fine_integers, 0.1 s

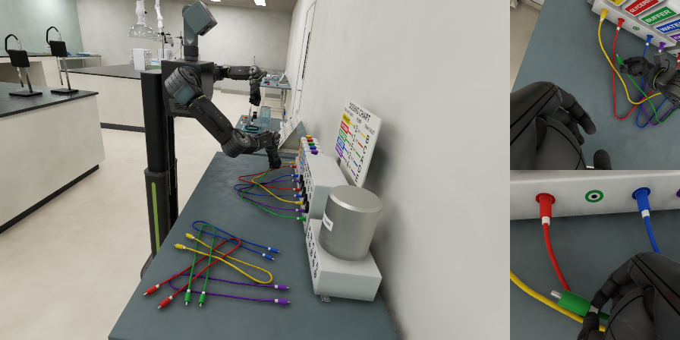R 475 90 56, -25 61 -75, 70 -42 -58, 0, tips 15 31 91, 16 44 92, 6 38 53, -8 36 47, -18 35 43. L 331 242 366, -27 -91 -32, -43 -18 88, 10, tips 15 -23 91, 14 -56 92, 5 -36 62, -9 -34 55, -18 -33 50. Base. Camera 414 -1264 628, -2 91 -41, 99 6 9
47499,8971,5638,-21799,-10553,-550,0,1503,3092,9051,1585,4375,9151,553,3772,5277,-849,3603,4711,-1824,3476,4251,33085,24162,36590,17957,-6131,558,1015,1467,-2331,9064,1432,-5580,9191,511,-3632,6227,-873,-3414,5525,-1809,-3277,4981,0,0,0

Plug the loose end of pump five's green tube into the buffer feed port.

48883,10837,5160,-21891,-8660,-623,0,1633,4321,8362,1876,3275,8458,550,3751,5303,-901,3533,4692,-1768,3401,4315,33073,24145,36610,17955,-6135,555,1046,1479,-2267,9046,1375,-5584,9158,509,-3622,6219,-878,-3417,5532,-1735,-3283,4909,1,-23,-1
